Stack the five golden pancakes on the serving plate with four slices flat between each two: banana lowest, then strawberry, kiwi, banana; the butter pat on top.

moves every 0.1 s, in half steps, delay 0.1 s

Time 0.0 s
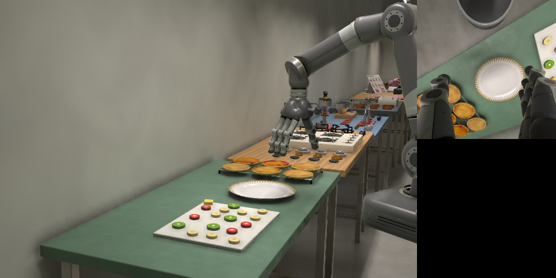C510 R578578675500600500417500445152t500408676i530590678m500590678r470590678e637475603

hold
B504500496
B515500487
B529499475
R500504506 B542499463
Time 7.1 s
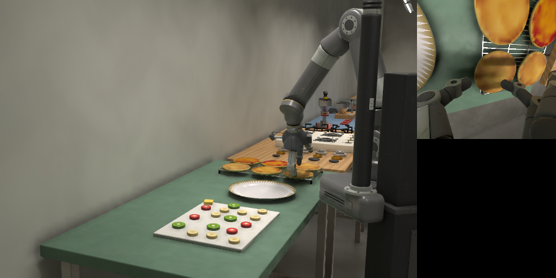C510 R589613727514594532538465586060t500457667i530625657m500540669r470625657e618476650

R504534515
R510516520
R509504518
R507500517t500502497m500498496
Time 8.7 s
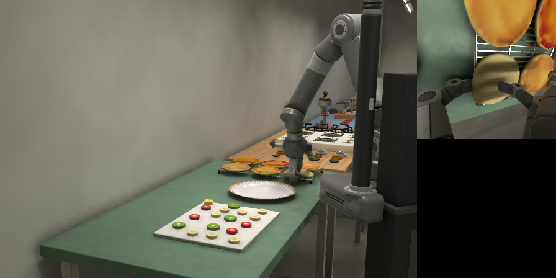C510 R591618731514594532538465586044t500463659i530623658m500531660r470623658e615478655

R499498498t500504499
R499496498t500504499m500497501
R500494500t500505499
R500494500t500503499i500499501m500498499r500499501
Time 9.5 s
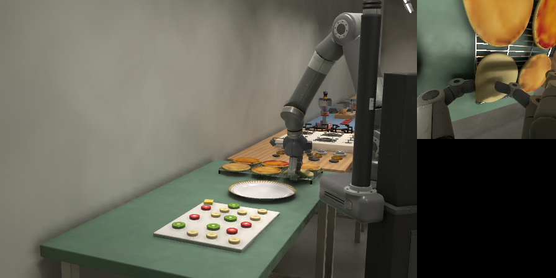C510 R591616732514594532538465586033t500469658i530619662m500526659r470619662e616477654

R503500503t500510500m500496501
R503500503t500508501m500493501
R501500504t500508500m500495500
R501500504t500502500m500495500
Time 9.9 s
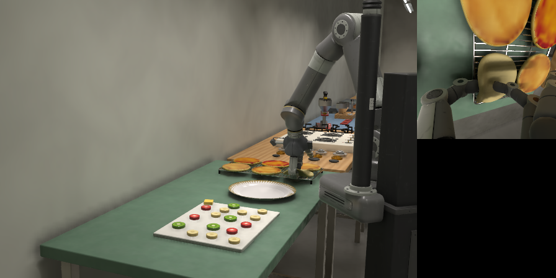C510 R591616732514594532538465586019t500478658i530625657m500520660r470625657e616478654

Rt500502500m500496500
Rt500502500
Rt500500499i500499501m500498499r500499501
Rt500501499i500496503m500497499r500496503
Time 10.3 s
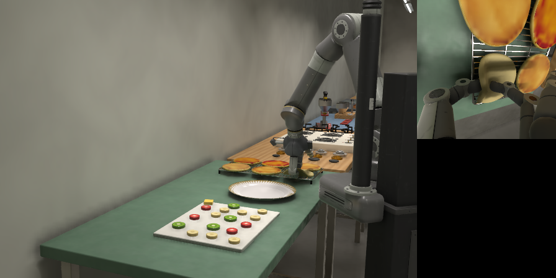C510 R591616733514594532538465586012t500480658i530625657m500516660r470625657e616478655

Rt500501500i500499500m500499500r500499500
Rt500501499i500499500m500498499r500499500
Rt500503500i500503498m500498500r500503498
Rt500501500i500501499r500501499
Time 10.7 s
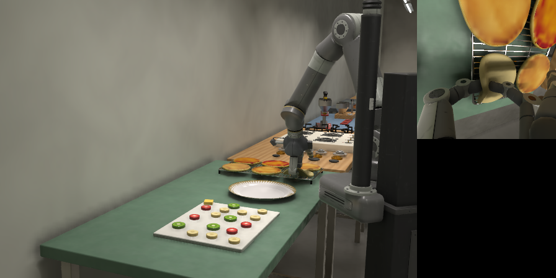C510 R591616733514594532538465586008t500482657i530624657m500513659r470624657e616478655

Rt500501500i500496504m500498500r500496504
Rt500501499i500493506m500498499r500493506
Rt500502499i500493506m500498499r500493506
Ri500494505r500494505
Ri500495504r500495504
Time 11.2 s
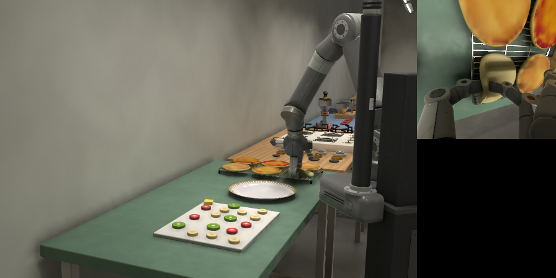C510 R591616733514594532538465586006t500483657i530617664m500512659r470617664e616478655

hold
Rt500501500i500499501m500498500r500499501
R501498502
R503490503i500501499r500501499
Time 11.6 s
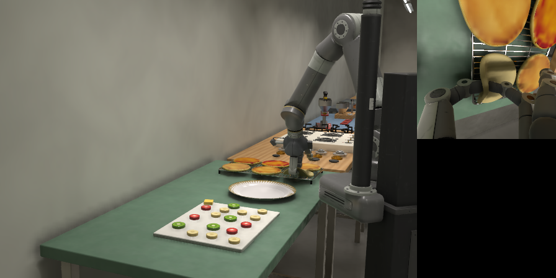C510 R591616733514594532538465586005t500483657i530615666m500511659r470615666e616478655

R504482507t500502500i500502498m500498499r500502498
R505476509
R506472513
R507464517
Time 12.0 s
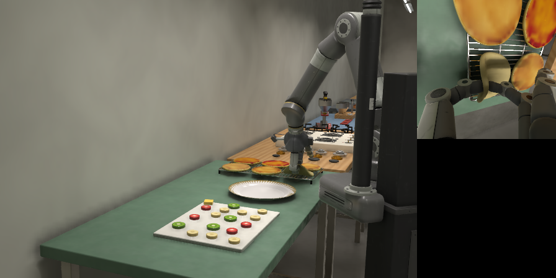C510 R592611735514594532538465586004t500484657i530612668m500511659r470612668e618476653

R510456522
R514448527
R516440533i500506495m500499500r500506495
R515436531
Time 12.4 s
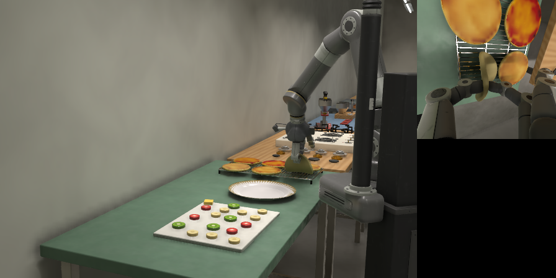C510 R595600741514594532538465586004t500484657i530612668m500511659r470612668e622475649

R512434528i500507494r500507494
R511434524i500508494r500508494
R510438520
R507452517i500507494r500507494
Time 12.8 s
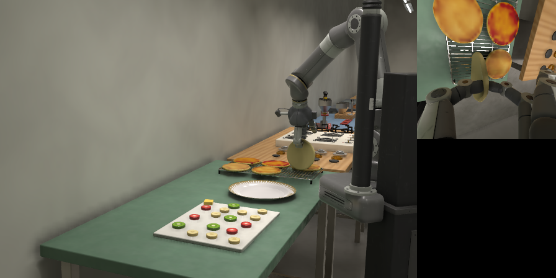C510 R597585746514594532538465586004t500484657i530617664m500511660r470617664e626473646

R505470509i500504496r500504496
R501488504i500503497m500499500r500503497
R501496502i500505496r500505496
hold
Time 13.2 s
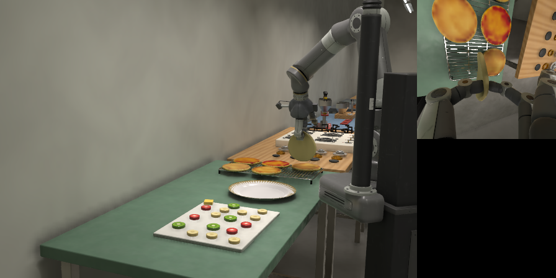C510 R598581748514594532538465586004t500484657i530619662m500512660r470619662e626473645

hold
Rr500503497
hold
Ri500501499
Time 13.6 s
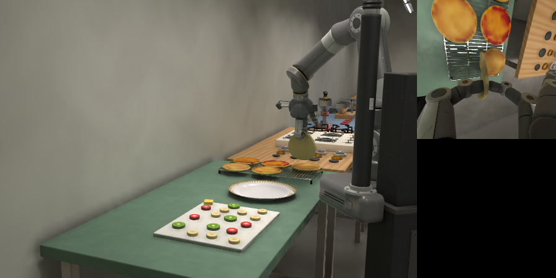C510 R598581748514594532538465586004t500484657i530622659m500512660r470620661e626473645

hold
hold
R495500495
R488502489
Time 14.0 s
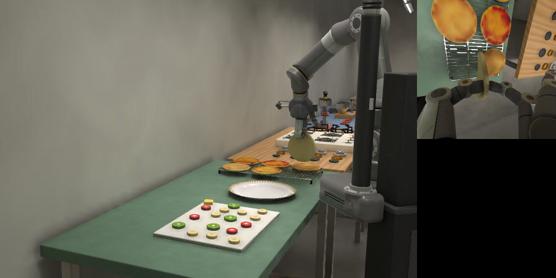C510 R597581747514594532538465586004t500484657i530621660m500512661r470619662e626473645

R479502477
R468504468
R456506454
R444510443498500501500
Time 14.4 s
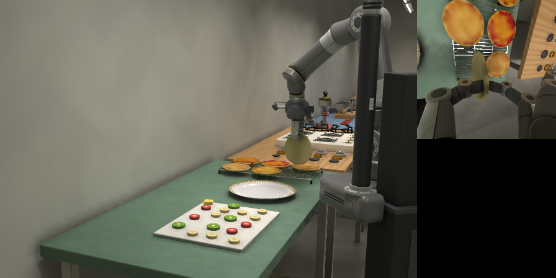C510 R590583740514594532538465586004t500484657i530621660m500512661r470619662e626473642

R436510435
R430512429
R429512427
R429512427
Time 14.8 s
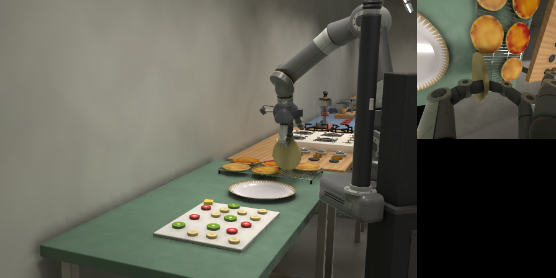C510 R576585724514594532538466586004t500484657i530621660m500512661r470619662e625472639

R432514430
R440516434
R452522441
R462528446
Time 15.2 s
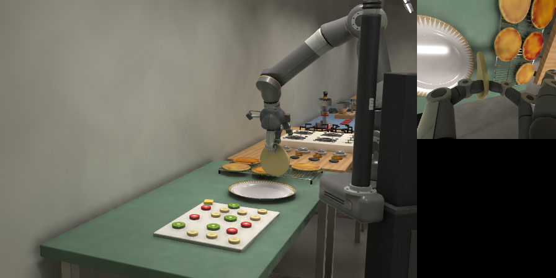C510 R561590708514594532538465586004t500484657i530621660m500512661r470619662e622473638

R469536449
R474540451
R479538456
R482536457
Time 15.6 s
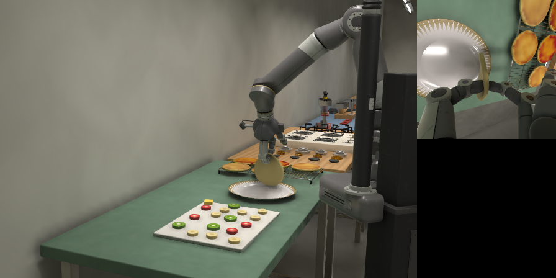C510 R556598697514594531538466586004t500484657i530621660m500512661r470619662e617474639

R483534461
R483534461
R483536461
R481536462
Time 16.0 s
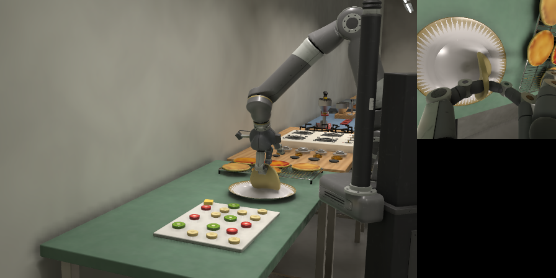C510 R553605689514594531538466586004t500484657i530621660m500512661r470619662e612475641

R483536463
R484538465
R484538465
R484536467
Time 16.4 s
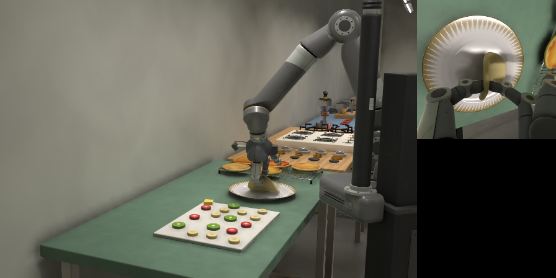C510 R549614681514594531538466586004t500484657i530621660m500512661r470619662e605477642

R488532472
R492524479500502500500i500503497m500499499r500505496
R494514487t500497501m500503500
R495504491t500491501i500504496m500510500
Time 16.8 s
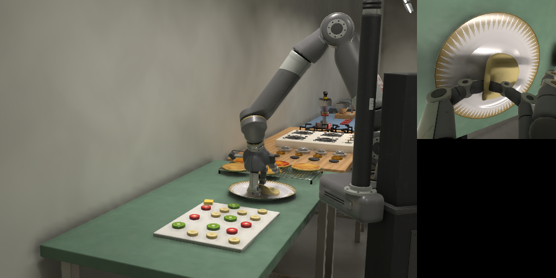C510 R547619676514594531539465585005t500484658i530621661m500512660r470621660e600480643

R498498492t500488501m500514500r500504496
R498496492t500490500i500503497
R495498491t500493500r500503497
R495496491t500496501r500505496
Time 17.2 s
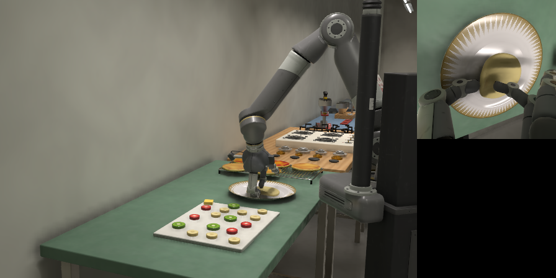C510 R546619675514594531539466585028t500474658i530620662m500525660r470621660e600479642

R495494491i500503497
R495488489t500496501r500503497
R494480485t500497500i500503497
R493472481t500499500i500507494
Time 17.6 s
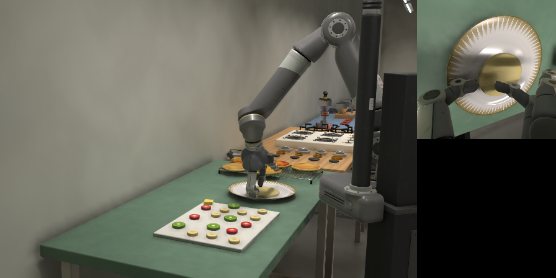C510 R545616672514594531539466586032t500471658i530618663m500526660r470625656e602479641

R494476485i500507494
R495484491t500501500i500507493
R497492497i500503497
hold
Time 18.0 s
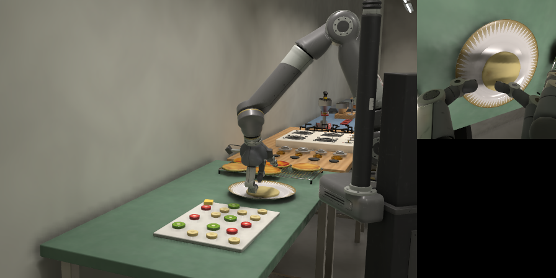C510 R544612669514594531539466586032t500471658i530624657m500526660r470625656e604478639

hold
R500490500498496501500t500498500m500503500
R501480496496490501500
R502474485495480504500
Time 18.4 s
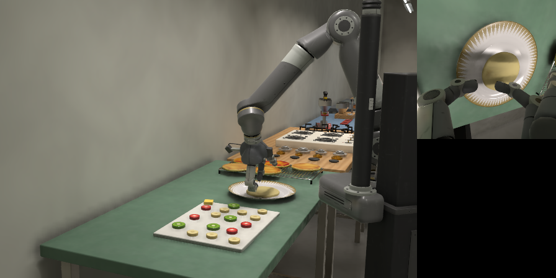C510 R544610669513594530536467587035t500470658i530625656m500528660r470625656e606477638

R502476470491474505500
R501484452488470503500
R499496438486466502500
R501506429486466502500
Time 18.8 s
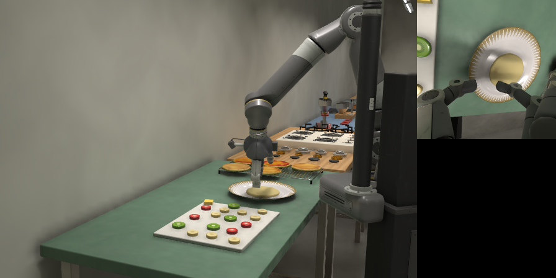C510 R544607657503597523512476597037t500469658i530625656m500529660r470625656e614474634

R499512423486466502500
R500514421485466500500
R499514423485466498500
R499514423485466498500
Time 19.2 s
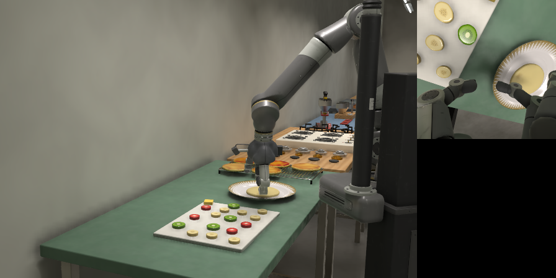C510 R544610639498599513485487598037t500469658i530625656m500529660r470625656e616473632

R498516426485466498500
R499520430487468498500
R499520438487472498500
R499518452489480497500
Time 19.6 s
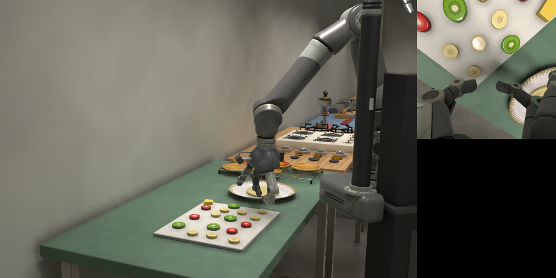C510 R544614626498600505464495593037t500469658i530625656m500529660r470625656e613474632

R499514469493486498500
hold
R499500496498498501500
R500500500
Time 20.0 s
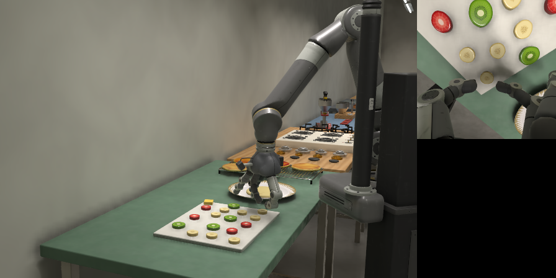C510 R543615621499600502458498591037t500469658i530625656m500529660r470625656e611474633

hold
hold
hold
R499510502t500498500m500502500
R496520501
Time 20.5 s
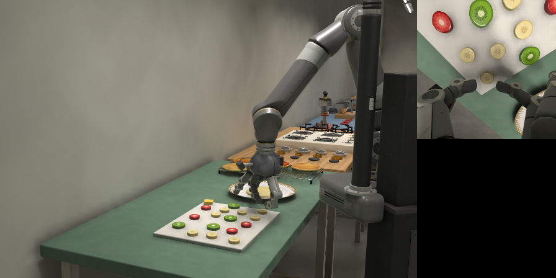C510 R543616621499600501458498591037t500469658i530625656m500529660r470625656e610475633

R496526501
R498524501t500499500
R500520500
R500514500
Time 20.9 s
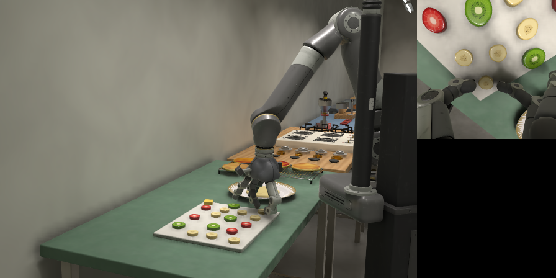C510 R543621622499600501458498591040t500468658i530625656m500531661r470625656e605477635

hold
hold
R501498502
R501494502t500504500m500496500
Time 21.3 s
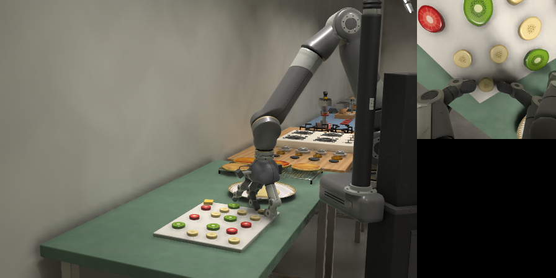C510 R543622622499600501458498591040t500467658i530625656m500531660r470625656e605477635

R502494499t500512500m500488500
R502496499t500512500m500488500
Rt500499500i500499501m500499500r500499501
Rt500499500i500497503m500500499r500497503
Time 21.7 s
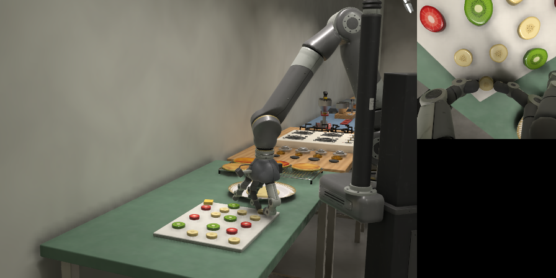C510 R543621622499600501458498591023t500476658i530625656m500522661r470625656e606476635

Rt500499499i500495504m500499498r500495504
Ri500495504m500498499
Rr500497502
Ri500498502r500498502
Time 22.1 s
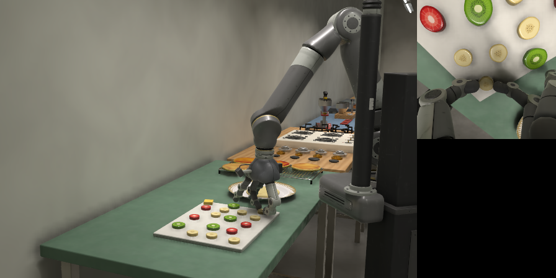C510 R543621622499600501458498591025t500474658i530620661m500523660r470620661e606476635

hold
hold
R500498500
R500496500
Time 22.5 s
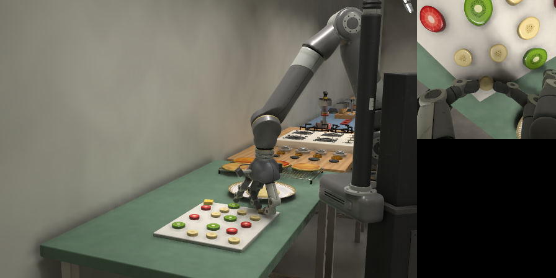C510 R543621622499600501458498591025t500474658i530618662m500522660r470619662e606476635

R500496500i500501499
R500496500r500500499
R500492500r500501499
R500488500r500501499
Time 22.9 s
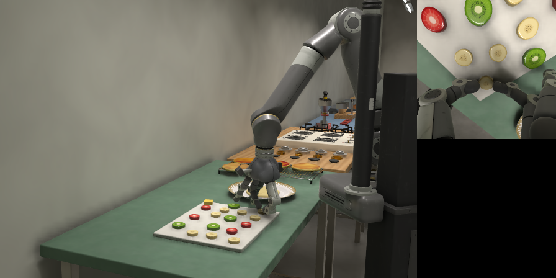C510 R543620622499600501458498591024t500474657i530619662m500522659r470618662e607476634

R501488502t500505501i500506495m500496501r500507495
R501492502
Rt500505500m500496500
Rt500500499i500500499m500499499r500501499
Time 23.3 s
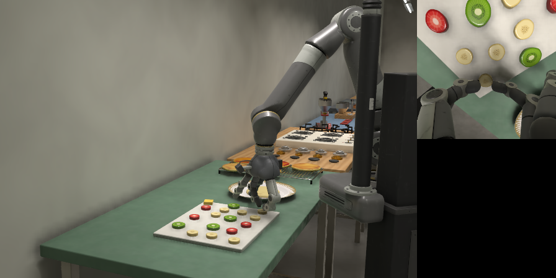C510 R543618622499600501458498591016t500479658i530625657m500518660r470624657e608475634

Rt500500499i500500499m500499500r500501499
R500496500t500499500i500499500m500499500r500499501
R500492500i500499501r500498502
R500488500t500501500i500501500r500501500
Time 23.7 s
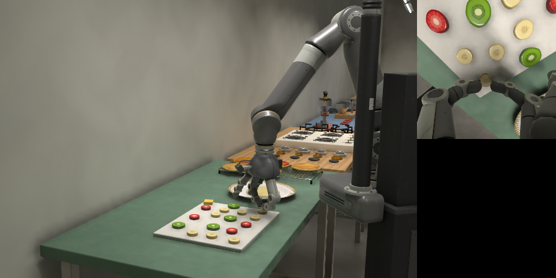C510 R543617622499600501458498591016t500478658i530623657m500517660r470624658e609475634

R500488500i500500501m500499500r500499500
R500492500i500498502
Rt500502500i500500499m500501500r500502498
R501500502i500501499m500501500
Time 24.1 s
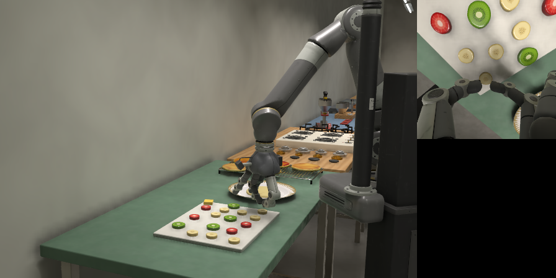C510 R543615622499600501458498591014t500479658i530622659m500517660r470620662e610475633

Rr500505496
Rt500498500m500502500r500504496
R499500498t500489500m500510500r500502498
Rt500489501m500511500
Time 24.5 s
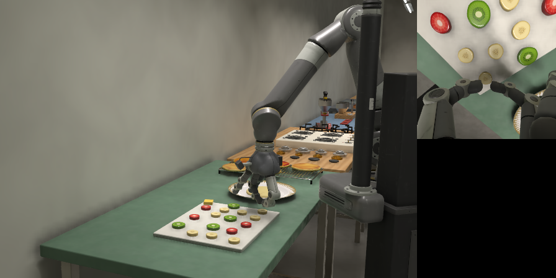C510 R543615622499600501458498591016t500479658i530625657m500519660r470624658e610475633

hold
Rt500496500
hold
hold
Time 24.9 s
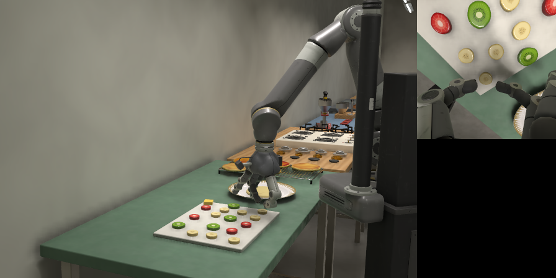C510 R543615622499600501458498591036t500470658i530625657m500529660r470625657e610475633

R500516500
R499530498
R499528498
R500516500
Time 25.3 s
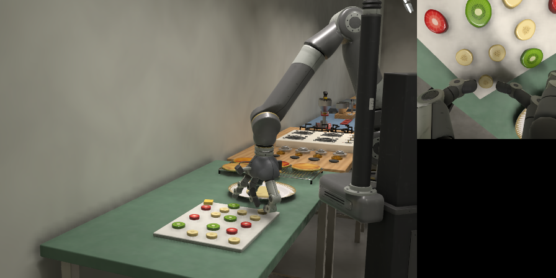C510 R542620621499600501458498591036t500470658i530625657m500529660r470625657e606476635

R502508501
hold
R500500500
Rt500506500m500496500
Rt500507500m500489500
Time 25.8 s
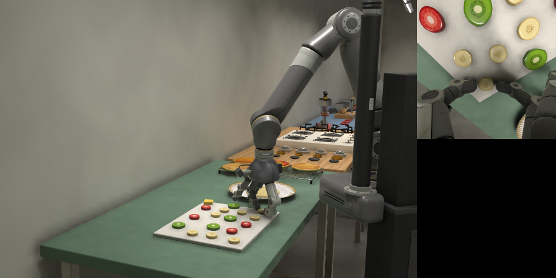C510 R542621622499600501458498591036t500470658i530625657m500529660r470625657e605476635

Rm500489500
Rm500495500
Rm500496500
Rt500503499m500499499
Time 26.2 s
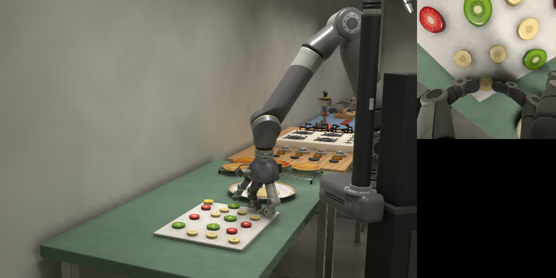C510 R542621622499600501458498591022t500475659i530625657m500521661r470625657e605476635

Rt500504499
Rt500505499m500499499
Rt500501499i500499501m500497499r500499501
Ri500497503r500496503
Ri500496503r500495504
Ri500497502r500495504
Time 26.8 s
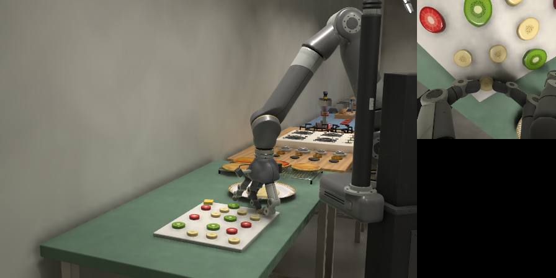C510 R542621622499600501458498591022t500476658i530622659m500521660r470621660e605476635

Ri500498501
Ri500497502r500498502
hold
Ri500498502r500499501
hold
R500498500
R500496500
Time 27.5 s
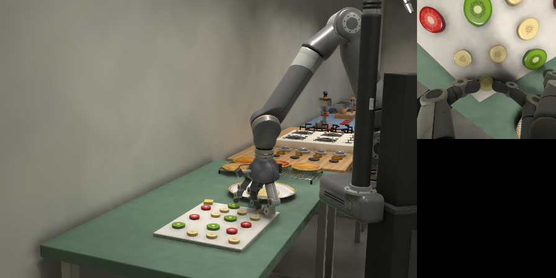C510 R542621622499600501458498591022t500476658i530618663m500521660r470618662e605476635

R500494500i500501499r500500499
R500492500r500501499
R500490500
R501482502
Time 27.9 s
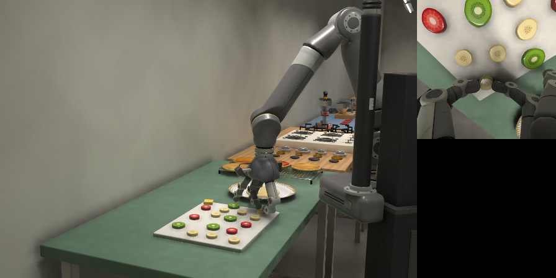C510 R542620622499600501458498591021t500476658i530618662m500520660r470618662e607476634

R501474510502502499500
R505470538
R505470569502502501500i500501500
R508480593502502501500
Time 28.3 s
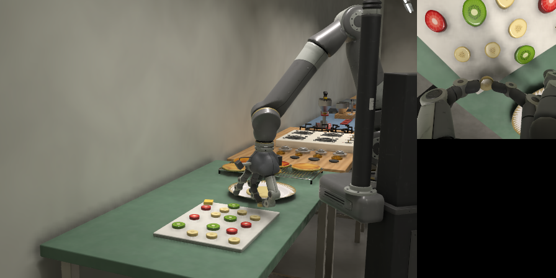C510 R543613630498600503459497591021t500476658i530620661m500520660r470619661e614474633

R511494603504504501500
R509500610i500501499
R509500610504502501500
R510500607504504501500
